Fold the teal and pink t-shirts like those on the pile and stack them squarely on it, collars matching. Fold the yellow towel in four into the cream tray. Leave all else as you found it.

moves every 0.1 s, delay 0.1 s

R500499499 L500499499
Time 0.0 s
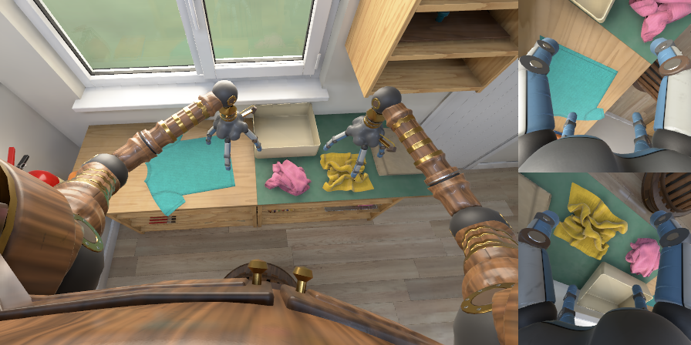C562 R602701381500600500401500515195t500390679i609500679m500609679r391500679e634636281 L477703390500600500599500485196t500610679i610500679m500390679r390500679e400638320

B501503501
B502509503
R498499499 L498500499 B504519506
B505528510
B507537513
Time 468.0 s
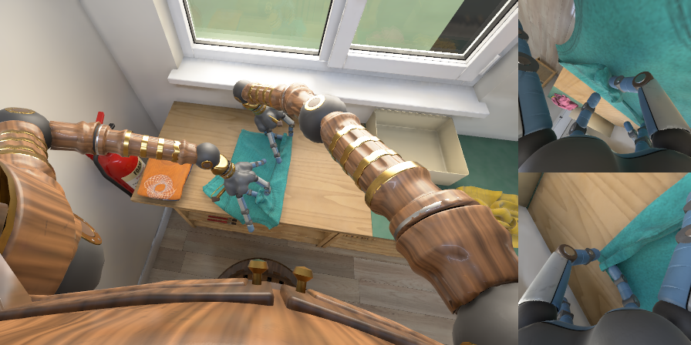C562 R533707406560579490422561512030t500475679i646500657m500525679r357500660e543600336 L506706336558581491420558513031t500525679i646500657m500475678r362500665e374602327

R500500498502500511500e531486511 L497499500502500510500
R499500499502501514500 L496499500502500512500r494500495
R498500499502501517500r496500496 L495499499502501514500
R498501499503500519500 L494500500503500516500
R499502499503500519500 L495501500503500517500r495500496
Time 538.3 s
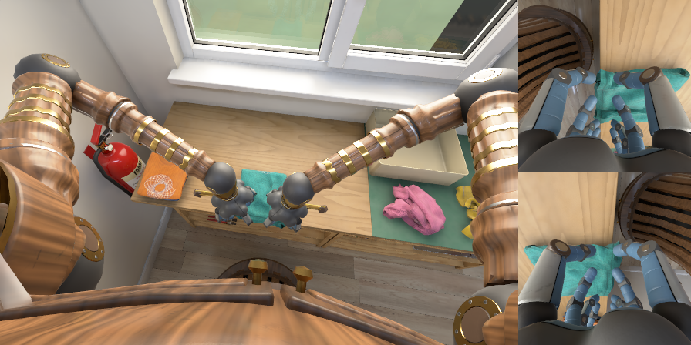C562 R524705314493599508421500439051t500464679i535500679m500536679r464500679e615583332 L486704318509599505439502579053t500536678i536500679m500464678r465500679e393587348

R500516499 L500517499500500501500
R500516499500500499500e494509501 L501516499
R501513499e494507501 L501513498
R500509498e497505500 L500509498
R500505499 L500504499
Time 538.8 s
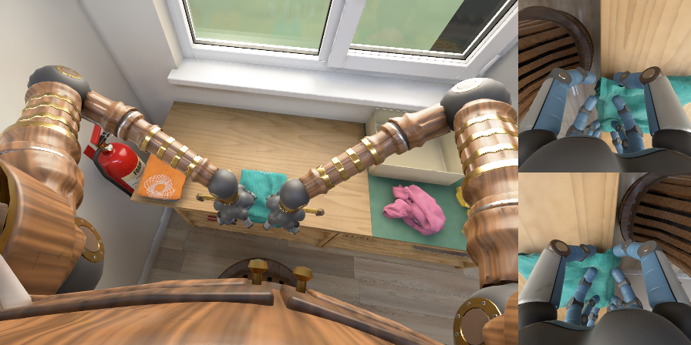C562 R524712313494599509421501439051t500464679i535500679m500535679r465499679e613588332 L486712318508600505439501579053t500536678i536500679m500464678r464500679e395592347

Rr499501500
Rr499502500
Rr498502501 Li499500500r501500500
Rm500501499 L500500499500499501500t500497499i494500498m500505498r506500498
Lt500493497i490500496m500510496r510500496
Lt500500501i502500501m500499501r498500501
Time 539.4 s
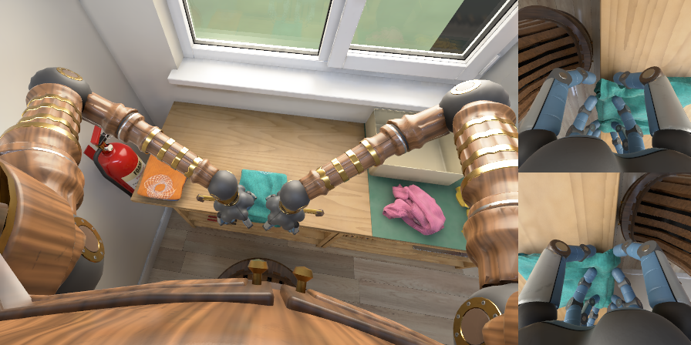C562 R524712314494599509421501439051t500465679i535500679m500535679r465499678e613588332 L486712318508600505439501579051t500535678i534500678m500465678r466500678e395593347

Rt500499500r498502502
Li506500502r493500503
Rm500500501 Lm500498501r494500503
Rt500505500i495500500m500497501r503501501 L501500500t500495500i495500500m500504500r502500501
R500502500 L502501501i495500500m500505500r503500501
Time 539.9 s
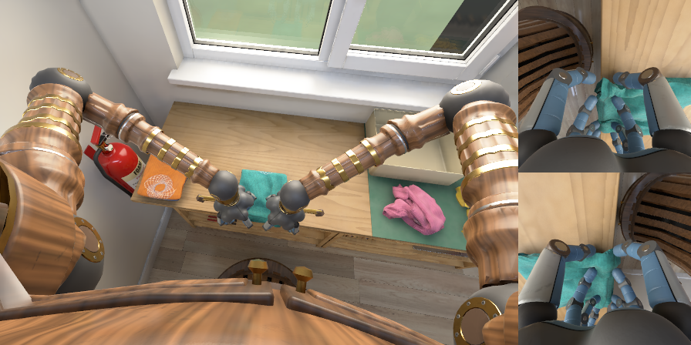C562 R524712314494599509421501439052t500464679i535500679m500536679r465499678e613588332 L486712318508600505439501579051t500535679i535500679m500464679r466500678e395593347

Rt500505500i495500500m500495500r500501501 L502501501t500494500i495500500m500505500r504500501
R500503500t500505500i495500500m500494500 L501501501t500495500i495500500m500505500r504500501
R500503501t500505500i494500500m500494500 L501501501t500495500i495500500m500505500r504500500
R500503502t500505500i494499500m500494500r498501501 L501501501t500494500i495500500m500505500r505500500
R500503503t500505500i493499499m500493499 L501501501t500494500i495500500m500506500r505500500
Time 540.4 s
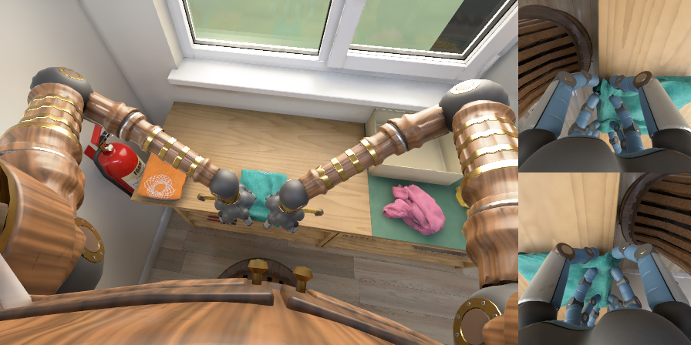C562 R524712314494599509421501439039t500473679i530502680m500531680r467499678e613588333 L487712319508600505439501579034t500526679i527500679m500472679r473500678e395593347

R500503504t500506500i498498499m500497499 L501501501t500494500i495500500m500506500
Rt500506500 L501502501t500494499i499500499m500506499r505501500
R500503505t500506500 L501502501t500494499m500507499r505501500
R500503505t500506500 L501502501t500494499m500506499r500501500
R500503505t500506499r497501501 L501502501t500495500i498501499m500506500
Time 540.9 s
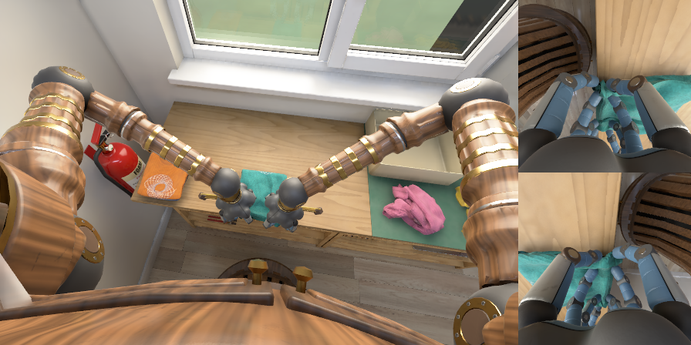C562 R523712315494600508421500439029t500482680i532503680m503531680r468499678e612588333 L487712320508600505438501579017t500516679i528499680m500480679r478499679e396592348

R500503505t500507499 L501502502t500495500m500506499
R500503506t500507499m497497499 L501502502t500494499m500507499
Rt500506499 L502502502t500493499m500508499
R500504506t500506499 L502502503t500498499m500503499
R500504507t500506499 L502502503t500489493i483502492m500516490r512501494
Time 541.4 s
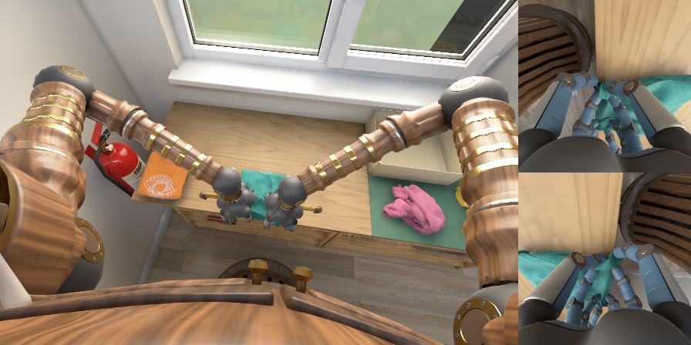C562 R523712316494600507421500439021t500490679i533504681m504530680r468501678e612587334 L488712321508600505438501579010t500513680i529498680m500483681r477499678e397592349

R500503508t500506499 L502502504501501500500t500479486i469502483m500530480r526501485
Rt500507500 Lt500472481i458502473m500538471r535501476
R500504507t500506500i494495498r498499501 L502501504t500474482i461504474r533502478
Rt500510494i480495492m495483493r511499496 L502501504i473504481m500536473r531503479
Rt500519485i465495482m495469484r525499488 Li476504483
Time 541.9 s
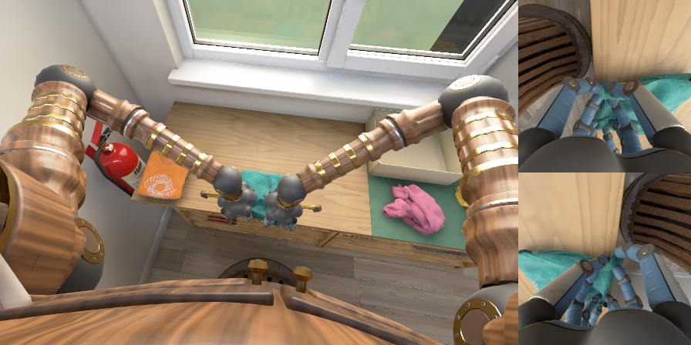C562 R522712317494600507421499438014t500497679i533506681m505531680r469501677e611587334 L489712322508600505439501579004t500510678i514496673m500487678r482497676e397592349

Rt500524480i456494474m495459475r534499481
Rt500517486r526499484
Ri465492477m495466478r524498486
Rt500516488i472495481m495467479
hold
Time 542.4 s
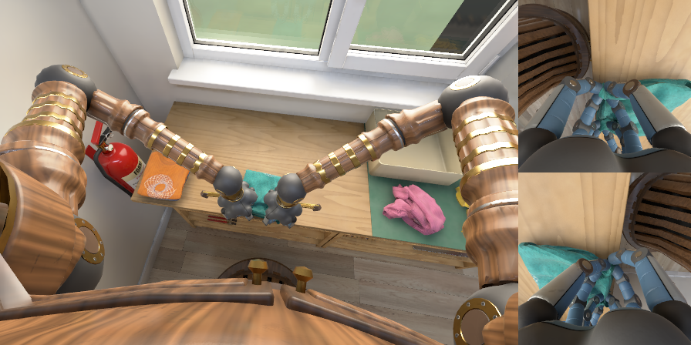C562 R522712318494600508421500439000t500504674i519504675m505523676r479502674e612587333 L489712321508600505439501579004t500510678i514496673m500487678r482497676e397592348

Rt500517487m495467479r524498485
hold
hold
R502499500t500518487 L500497500
R502495500 L500493500
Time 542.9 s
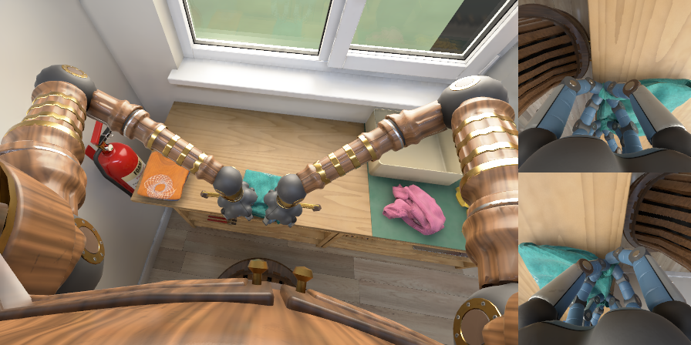C562 R522712318494599508421500439000t500504674i514498673m505523677r479502674e612587333 L489712321508600505439501579004t500510678i514496673m500487678r482497676e397592348

R501488501500500500500i477502485m495466479 L501487501
R501480502499500500500t500514491i482502489m495471483r520498489 L501480502499500500500t500478486i481504488m500531479r526503484
R501477503498500500500t500509495i490502494m495478489r512498494 L501477503498500500500t500483491i488504494m500523486r518502490e501477506
R501478503498500501500t500506498i494502497m495484492r507498497 L501478504497500500500t500487493i494504497m500517490r513502494
R501478504497500502500m495483492 L501478504496500500500i493503496r513502493
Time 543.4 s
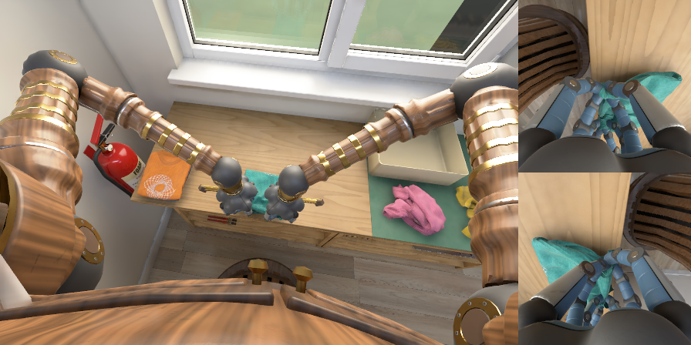C562 R523703319494600506421499439000t500504676i514498674m505524678r478502675e613580334 L489703323508600504439502579004t500511679i514497674m500487679r482498677e397585350

R501478504497500501500t500507497r508498496 L501478505497500500500m500518489r514502493
R501482503498500501500m495482491r509498496e503479501 L501482504497500500500
R501488502498500501500i492502496e503485500 L501488502
R501493501t500507496 L500494501
Rm495481490
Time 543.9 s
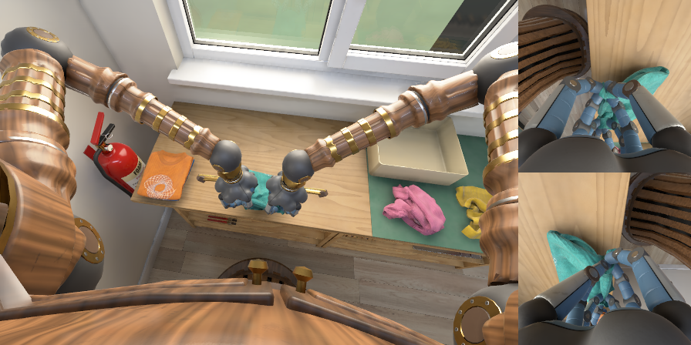C562 R523694321492600502421495439000t500504677i515499675m505524679r478502675e616570333 L489694325508600499439506579005t500511679i514497674m500487679r481498677e396574351

Ri491501495r510498495
hold
L500499499
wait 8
R500495501 L501495501499500500500
R501491503499501500500 L501491504
R502486506498501500500 L501487507498500500500
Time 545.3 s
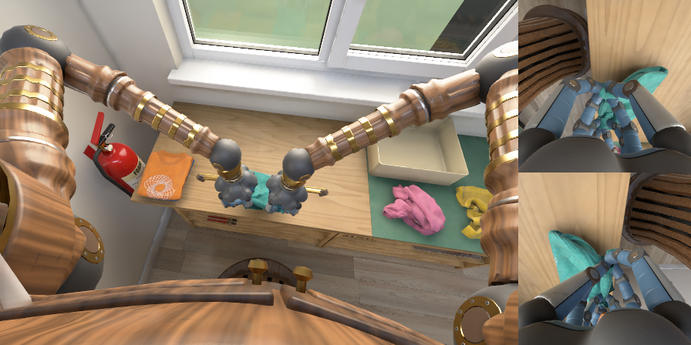C562 R523693321492600502421495439000t500505677i515499675m505524679r478502675e616569333 L489693326508600498439507579005t500511679i514497674m500487679r481498677e395573351

R502484508497500501500 L501484508497500500500
R502481510497501501500 L502480511498501500500
R502480511497501500500 L502479512498501501500
R503480512497501500500e504478498 L502480513497500501500
R503480513497501501500 L501481514497500500500e502478500
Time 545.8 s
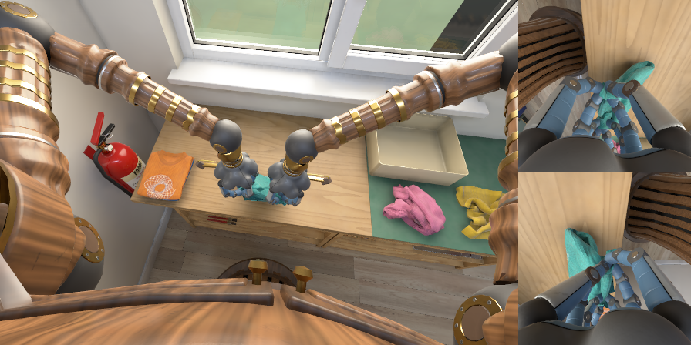C562 R524684327491600497420491440000t500505677i515499675m505524679r478502675e619560332 L490683331508600494439509579005t500511679i514497674m500487679r481498677e395563352

R503480514497501501500 L501481515497500500500e502478500
R502482515497501500500 L501481516497500501500e499484499
R503484516497501500500 L501483517497500501500e500488499
R502483518497501501500 L501484519497500500500
R502484520497501500500 L502485520497500500500
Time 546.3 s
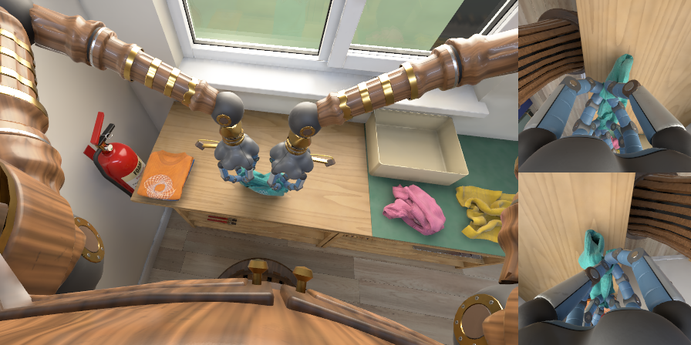C562 R525673336490599491419486443000t500505677i515499675m505524679r478502675e622550330 L490673341507599488439514578005t500511679i514497674m501487679r482498677e395551351

R501486520497501500500 L502485520497500501500
R501485518498501500500 L500485520497500501500
R501484516498501500500 L500484518498500500500
R499483513497501501500e499496500 L499483514498500500500e502493499
R498481511496501501500 L498481511497501501500
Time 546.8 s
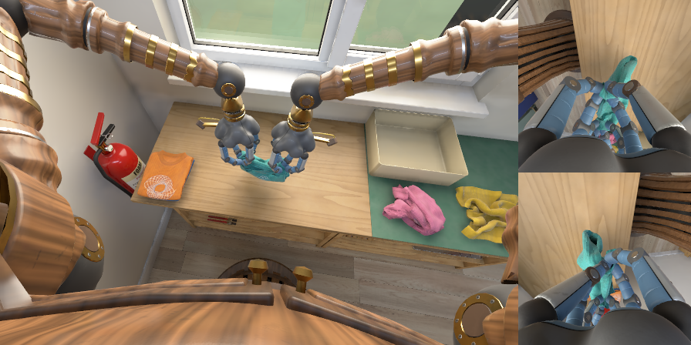C562 R526666345490599486418484445000t500505677i515499675m505524679r478502675e622548329 L490665351506598483439518577005t500511679i514497674m501487679r482498677e394549350

R498479509496500500500 L498479509496500501500
R497478508497500501500 L497478508496500501500
R496479506497500501500 L496480506496500501500
R496481504496500500500e495496502 L496481504497500500500e499494498
R496484503497500500500 L497484503497500500500e501494499
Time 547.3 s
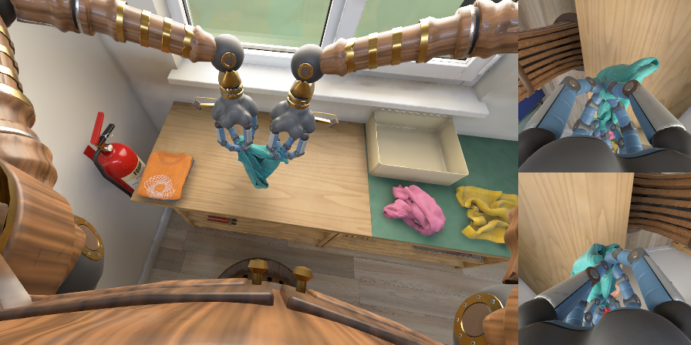C562 R524653351488597479418478447000t500505677i515499675m505524679r478502675e621544329 L488653357505597475439523576005t500511679i514497674m501487679r482498677e392542348

R497487501498500500500 L497487501
L499493499
R500498499
L501499499
hold
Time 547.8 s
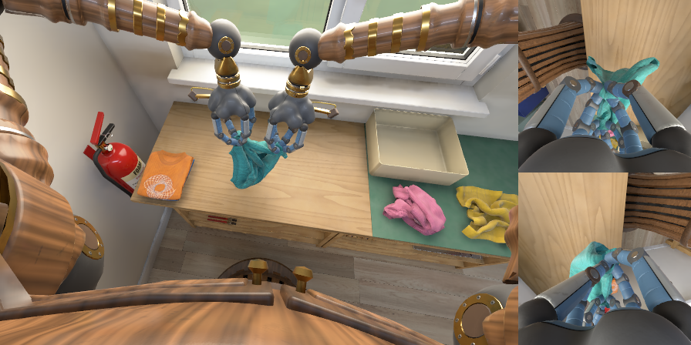C562 R523649352488596476418477448000t500505677i515499675m505524679r478502675e620543330 L487648358505596473439524576005t500511679i514497674m501487679r482498677e392540347

hold
hold
L501499498
hold
hold
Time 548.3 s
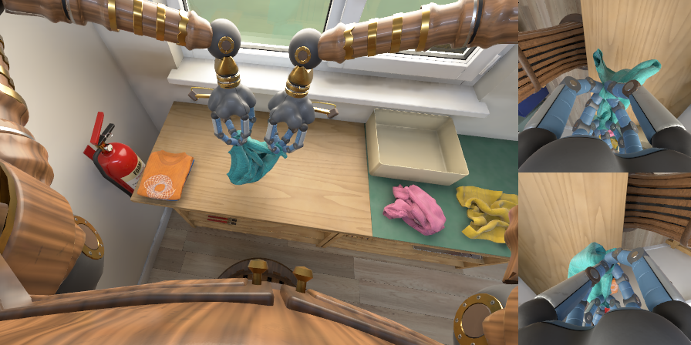C562 R522649352488596476418477448000t500505677i515499675m505524679r478502675e620543330 L487648358505596473439524576005t500511679i514497674m501487679r482498677e392540347

hold
hold
hold
hold
hold
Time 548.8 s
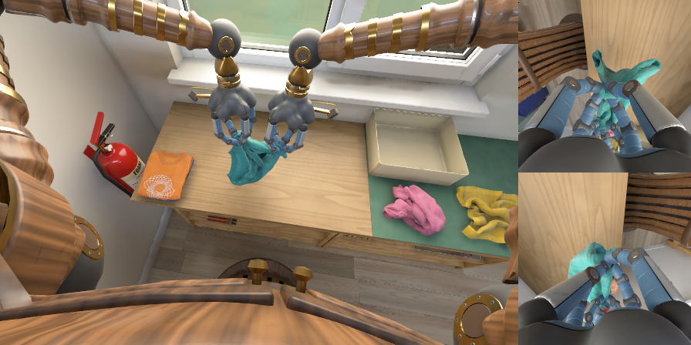C562 R522649352488596476418477448000t500505677i515499675m505524679r478502675e620543330 L487648358505596473439524576005t500511679i514497674m501487679r482498677e392540347

hold
hold
hold
hold
hold
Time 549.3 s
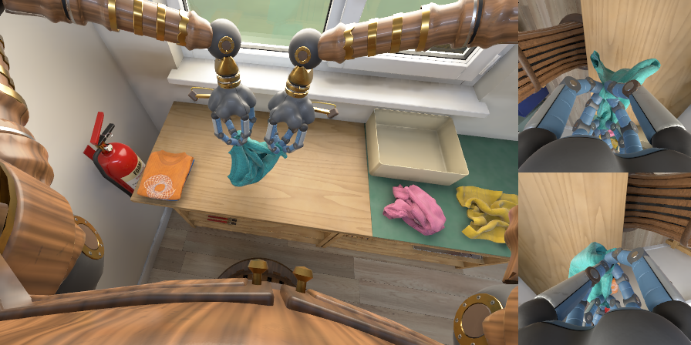C562 R522649352488596476418477448000t500505677i515499675m505524679r478502675e620543330 L487648358505596473439524576005t500511679i514497674m501487679r482498677e392540347

hold
R504499501 L504500502500501500500
R507500504501501500500 L507501506501501500500
R510502506502501500500 L511502509502502500500
R512503507502501500500 L513502511502502499500
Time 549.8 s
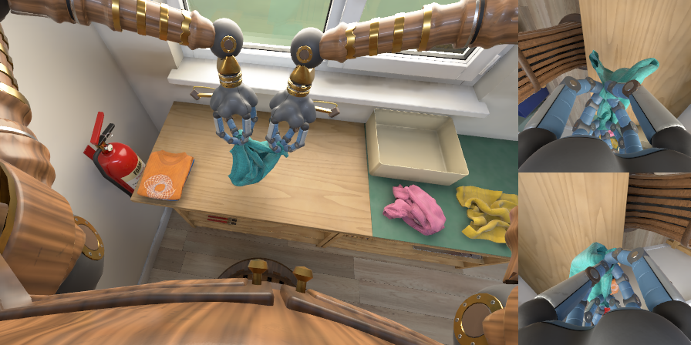C562 R524649354488597477418477448000t500505677i515499675m505524679r478502675e622543329 L489649360504596474440524576005t500511679i514497674m501487679r482498677e395542349

R514505508502502499500 L514504512503502499500
R514506509503502499500e504501498 L514506513503502499500e516506509
R513507508503501499500e504501498 L514508511503502499500
R512509507503501499500e504503498 L514509509504503499500
R511510506503502499500e505506498 L512510507504503499500t500484490i489503494m499521487r517502490
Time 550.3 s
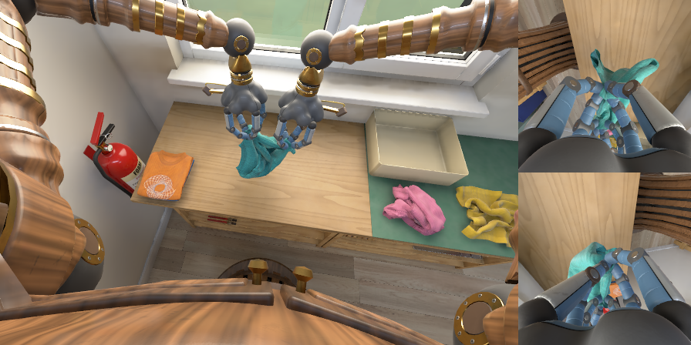C562 R531653359489598482416481449000t500505677i515499675m505524679r478502675e625544327 L497653367505597478444521580005t500511679i514497674m501487679r482498677e402545353

R511510505503502499500e503505499 L511510506503502499500t500486492i493503496m499518489r514502492
R511512503503501500500e503507499 L510512505503501499500
R511515503503500500500e503507499 L511515503503500499500
R510517503503500500500e502509500 L510517503504500499500
R509519502503500499500 L509519502504500499500t500485491i491503495m500520488r516502491
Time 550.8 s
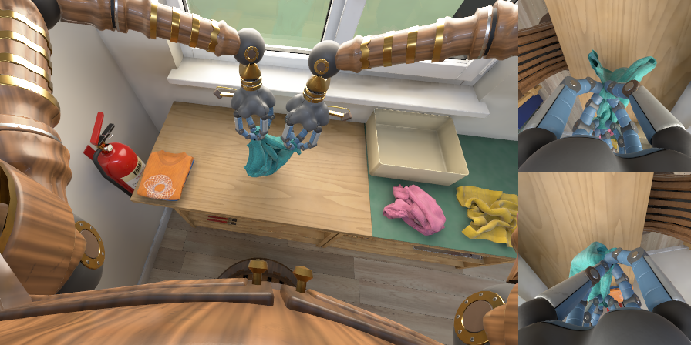C562 R537660362489599487415484450000t500505677i515499675m505524679r478502675e627546326 L503660371506598483446518583005t500511679i514497674m500487679r482498677e407550356

R507519501503500499500 L507518501503500499500t500482489i487503492m500523485r519502488
R505517500504501499500 L504517499503500500500t500480487i484503490m500526482r523502486
R500514497 L499514497503500500500t500481488i486503491m500525483r521502487
R495511494502500500500 L495511494503500499500t500485491i491503495m500519488r515502491e499504500
R491509490502500500500 L490509490t500486492i493503496m500518490r514502493e494500498
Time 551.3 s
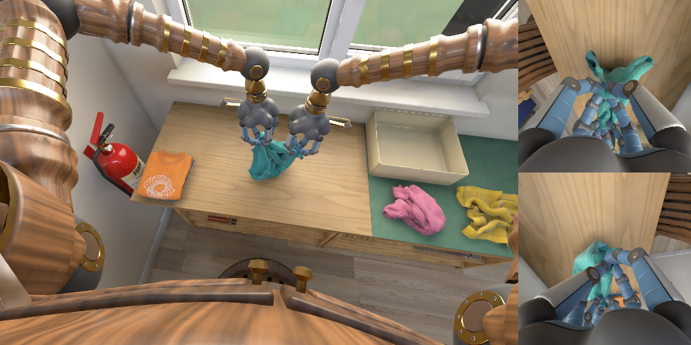C562 R539670363490599492414487450000t500505677i515499675m505524679r478502675e628550326 L505669371506599488447514583004t500511679i514497674m500487678r482498677e409554357

R487509487502500500500 L487508487502499499500e489503496
R484508484502500499500 L484508484t500486492e487503495
R482507483502500499500 L483508483502500500500e487500495
R483508483502500500500 L483508484
R485509483502500500500 L485508484502500500500
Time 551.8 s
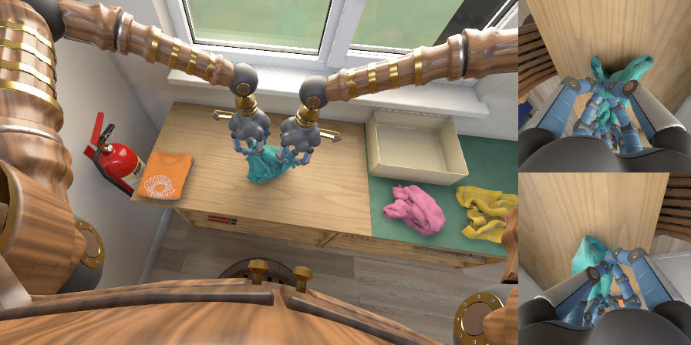C562 R531676356491599495414490449000t500505677i515499675m505524679r478502675e622553330 L497675364508599492446511584004t500511680i514497674m500487679r482498677e402554354

R487509485e488507507 L486508484
R488509485501500500500e488505507 L488509485501500500500
R489509485501500500500 L489509485501500500500
R489509485502500500500 L489509485501500500500
R488510485 L489510485501500500500
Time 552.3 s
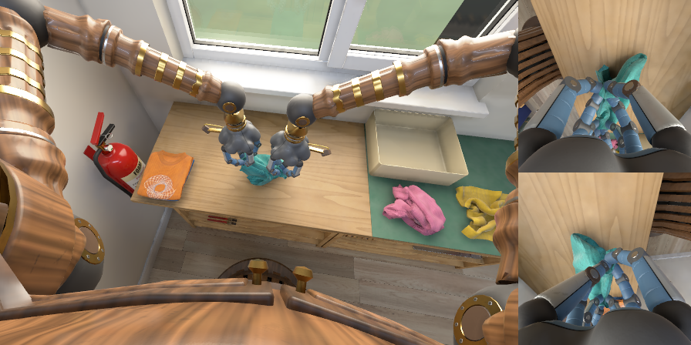C562 R525681349491600498414491449000t500505677i515499675m505524679r478502675e618555333 L491680357508600494446509584004t500511680i514497674m500488679r482498677e397556352

R489510485501500500500 L489510485501500500500
R490510485501500500500 L489509485502500500500
R490510485502500500500 L490510485
R490511485 L490510485501500500500e495506497
R491511485501500500500e489510505 L491511486501500500500e497502499
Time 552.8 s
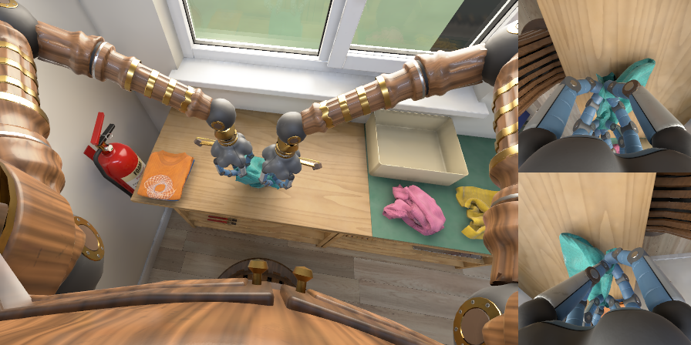C562 R518687340492600501414493449000t500505677i515499675m505524679r478502675e612563336 L484687349508600497446507584004t500511680i514497674m500488679r482498677e391560349

R491511486501500500500 L491511485501500500500e494509497
R491511486 L491511486
R491513486 L491512486
R492513487 L491512486
R492513487 L491514486
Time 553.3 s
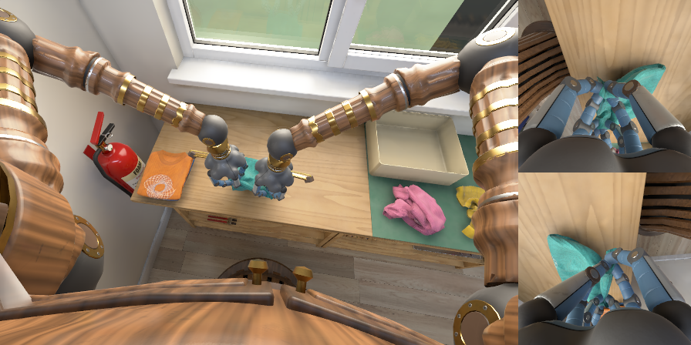C562 R513693334492600501414494449000t500505677i515499675m505524679r478502675e607568338 L479692342509600498446506584004t500511680i514497674m500488679r482498677e387564347

R493513487 L493514487
R494514487 L493514488
R495515487 L494514488
R495514489 L496514488
R497513491e491510501 L497512490
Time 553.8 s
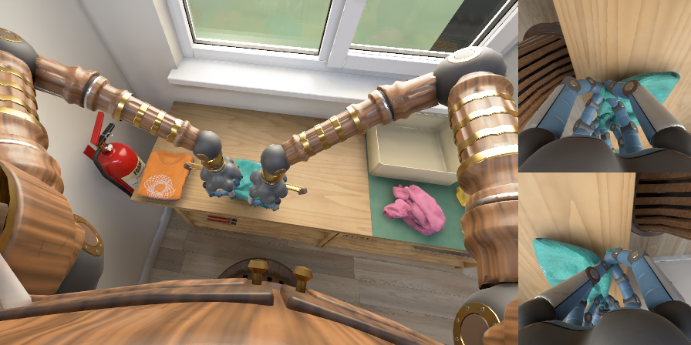C562 R509702327492600501414493449000t500505677i515499675m505524679r478502675e602578338 L474701335509600498446507584004t500511680i514497674m500488679r482498677e383573344

R499511492e494509500 L498510492
R499508494e497509499 L499508494
Re498503500
R501500498
hold
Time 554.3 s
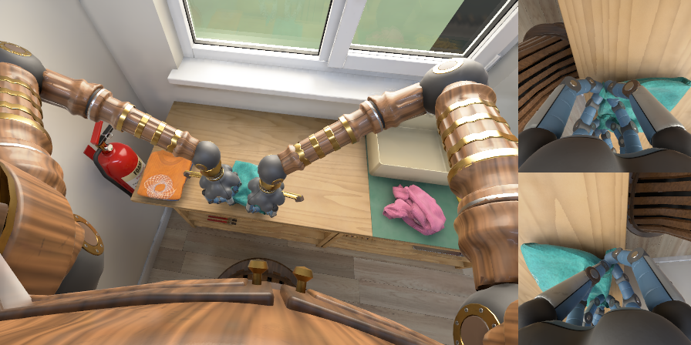C562 R508707324492600502414494449000t500505677i515499675m505524679r478502675e600581339 L473706332508600498446506584004t500511680i514497674m500488679r482498677e383576343

hold
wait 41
L500502499t500488493i494503497m500515491r512502493
L500504499t500500496i503503500m500503495r503502497
L501505499t500514499i513503503m500487499r492502500
L501504499t500519500i517502505m499481501r487501502
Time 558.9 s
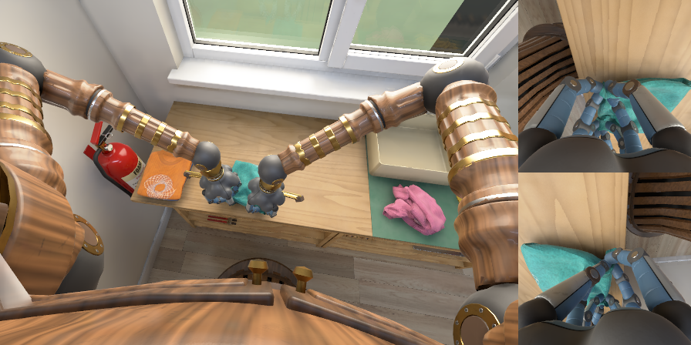C562 R508707324492600501414494449000t500505677i515499675m505524679r478502675e600581339 L473707333508600498446506584006t500513679i515498674m501488678r481499677e383577343

Lt500518500i515501504m499479502r486500502
L501500498t500508500i508500502m499489502r492500502
Lm500497501r498500501
hold
Lt500499500i499500500
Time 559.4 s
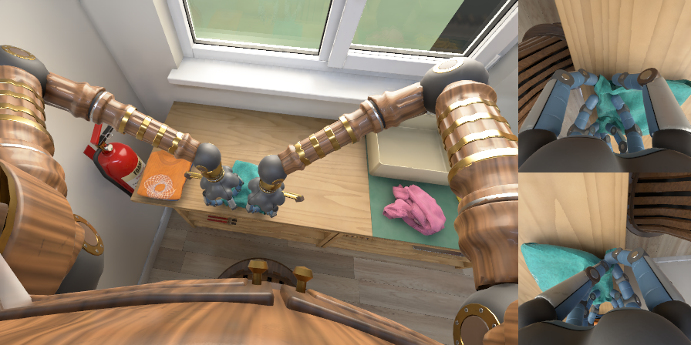C562 R508707324492600501414494449000t500505677i515499675m505524679r478502675e600581339 L473708332508600498446506584045t500532679i532500679m500468679r468500679e383578343

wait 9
L500499499t500495500i495500500m500506500r506500500
hold
L500498498t500495500i494500499m500506499r506500499
Lt500495500i494500499m500506499r506500499
L501499498t500495500i495500500m500506500r506500500
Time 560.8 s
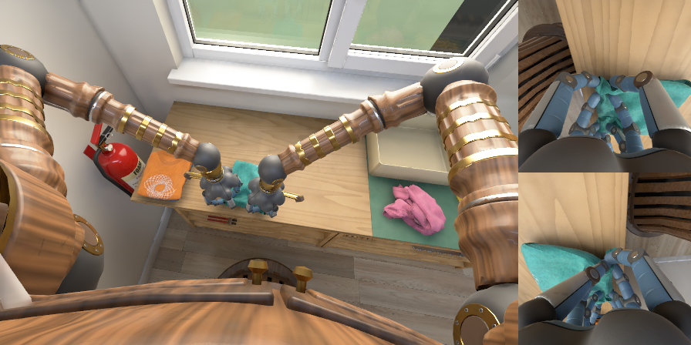C562 R508707324492600501414494449000t500505677i515499675m505524679r478502675e600581339 L473708332508600498446506584030t500525679i525500678m500475679r475500679e383578343

Lt500495500i496500500
L501500498t500495500i496500500m500505500r505500500
Lt500495500i495500500m500506500r506500500
L500499498t500495500i495500500m500506500r506500500
Lt500495500i495500500m500506500r506500500
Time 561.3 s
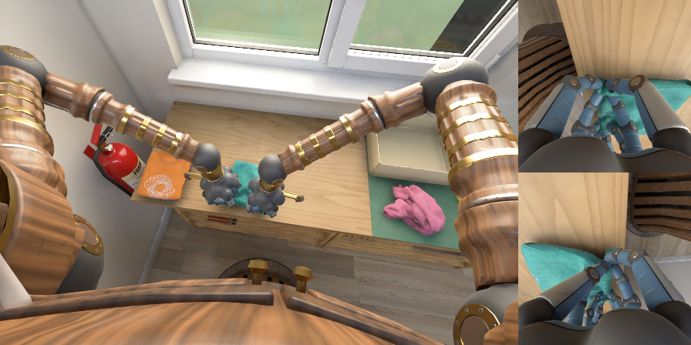C562 R508707324492600501414494449000t500505677i515499675m505524679r478502675e600581339 L473708332508600498446506584015t500517679i518500679m500483680r483500680e383578343

L501499498t500495500i495500500m500507499r507500499
Lt500495500i494500500m500507499r507500499
L501500498t500494499i493500499m500508498r508500498
Lt500492499i492500499m500509499r504500498
L500499498t500496498i495500498m500506497r507500497
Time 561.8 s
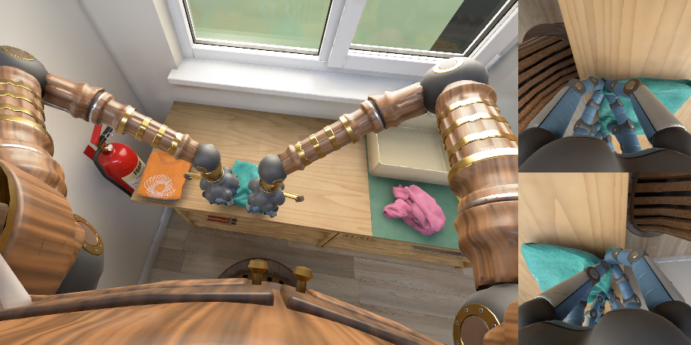C562 R508707324492600501414494449000t500505677i515499675m505524679r478502675e600581339 L473708331508600498446506584009t500514681i515500681m500486682r485500682e383578343

Lt500485492i480500489m500521488r522500488
Lt500475484i466500477m500535476r537500477
Lt500469479i458500468m500544467r545500467
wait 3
Lm500542467
R501498499 L501498499
R501495500500499500500 L501493499
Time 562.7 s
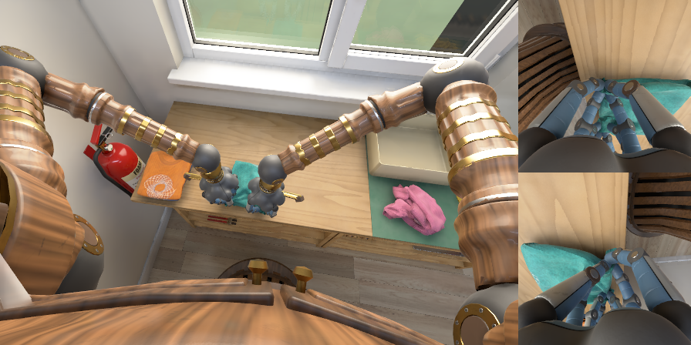C562 R508706324492600501414494449000t500505677i515499675m505524679r478502675e600581339 L473708331508600498446506584005t500513681i513500681m500488681r486500681e383578343

R502490502500498500500 L502488499
R503486503499498500500 L502483501499499500500
R504483504499497500500 L503479502498498500500
R505480505499496501500 L504476503498498500500
R506478507498497501500 L505476503498499501500
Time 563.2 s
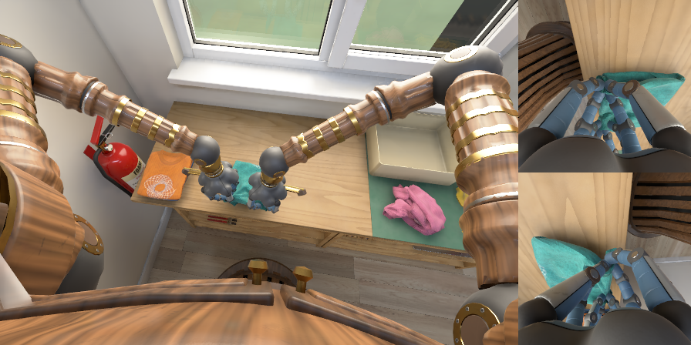C562 R509699327491600500417492445000t500505677i515499675m505524679r478502675e603573339 L474698333509600496444508583005t500513681i513500681m500488681r486500681e383570343

R506477508498498500500 L506476505498499501500
R507478509498499500500e506478499 L506476507498499500500
R507478510 L506477509498500500500
R507477511498500500500 L507477510
R508478511498500500500 L508477511498500501500e508479505
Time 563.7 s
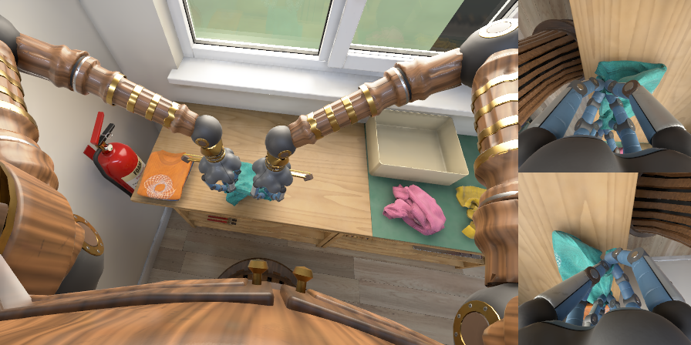C562 R513686332491600496418490443000t500505677i515499675m505524679r478502675e608562338 L477685337508599493443510582005t500513681i513500681m500488681r486500681e385558345

R508478512498500501500t500508495m495480490r510498495 L508478512498500501500e509480505
R508477511m495481490r509498495 L509478513498500500500e509480504
R508477511498500500500 L508478513498500500500e508482503
R508478509498500500500t500507495 L508478511498500500500e507486502
R507477509498500500500 L508477509498500500500e506490501
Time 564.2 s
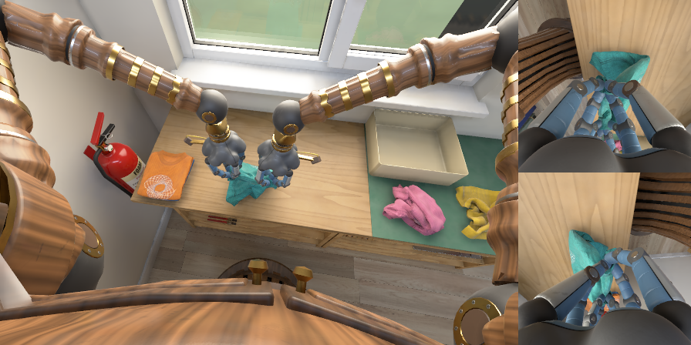C562 R516674339490599493418488444000t500504677i515499675m505524679r478501675e613552335 L481673344507599489443513581005t500513681i513500681m500488681r486500681e388548347

R508476507498500500500 L508477508498501501500e506489502
R509476507498500501500 L508476507498501500500e506489501
R509476507497500501500t500508496 L510476506497500500500
R509476506497500500500t500509495m495481490r510499495 L509476506497500501500
R509475505497500500500e509487493 L509475506497500501500
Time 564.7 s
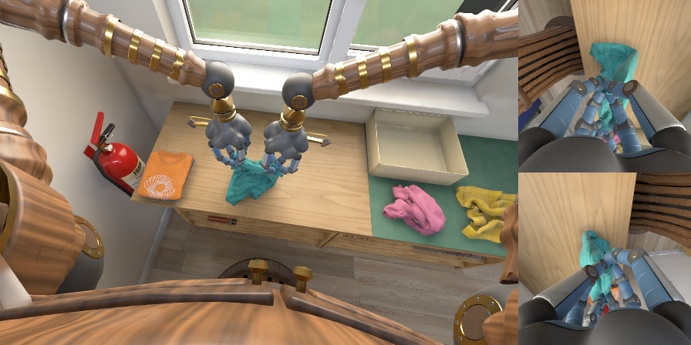C562 R520662343489599488418485444000t500504677i515498675m505524679r478501675e618546331 L485662348506599485444516581005t500513681i513500681m500488681r486500681e390542347

R508476503497500500500t500508495m495481490r509499495e509487493 L508476503
R507476500498499500500e509489493 L507476500498500500500
R506476497498499501500e508491493 L506476497497500500500
R504478495497500501500 L505477495497500500500
R503480494 L503480494e504492499
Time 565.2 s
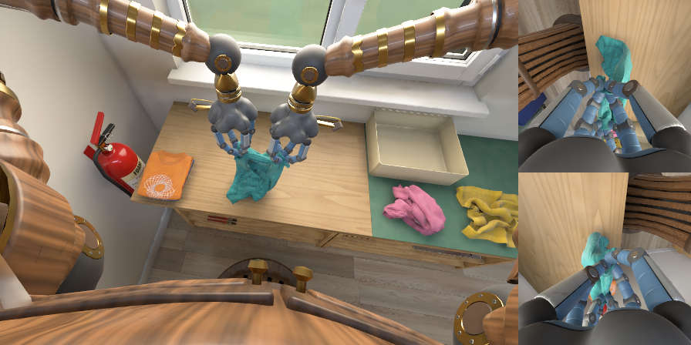C562 R524648343488598483419481445000t500504677i515498675m505524679r478501675e624538326 L489647349506598479444520580005t500513681i513500681m500488681r486500681e392535346

R503484494498500500500 L502485494498500501500e504492500
R502489494 L502489495
L501494497
hold
L500500499
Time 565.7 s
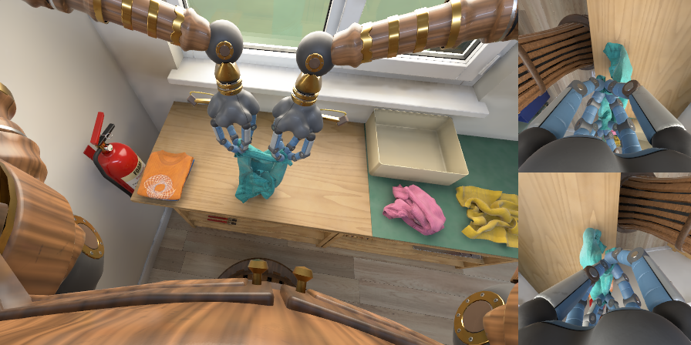C562 R525643342488598481419480445000t500504677i515498675m505524679r478501675e625535325 L489642347505597478443521580005t500513681i513500681m500488681r486500681e392531345

hold
hold
R500497498 L501497498
R500493498e499495501 L501493498e501497501
R501487499e499489501 L500488499e501491501
